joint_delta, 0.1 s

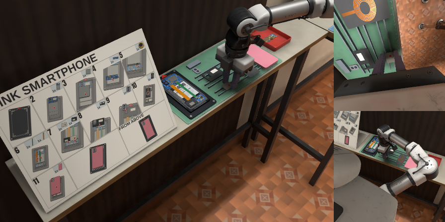R joints 43 109 -85 115 -71 86 -22, 650 133 22, 0 1 -100, -100 -9 0, 25. Torso joints 556. Base. Camera 95 782 783, 55 -40 -74, -58 -81 1

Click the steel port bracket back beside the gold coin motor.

R500503505497505504499496 B500500500
